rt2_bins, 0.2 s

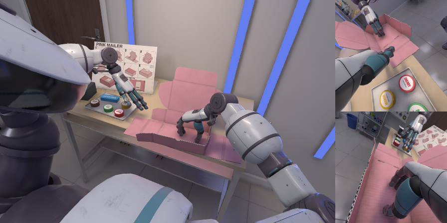R 722 -98 823, 0 0 -100, 22 98 0, 60, tips 21 18 153, 30 98 155, 6 98 154. L 774 296 866, 1 15 -99, 0 99 15, 33, tips 78 -125 92, 36 -173 125, 6 -184 131. Base. Camera 43 -249 1445, 76 30 -58, 39 -92 4

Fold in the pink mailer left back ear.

0 128 128 128 128 128 128 133 128 128 128 128 128 128 128 128 128 139 129 120 120 129 128 184 127 128 129 128 128 128 128 128 128 128 128 128
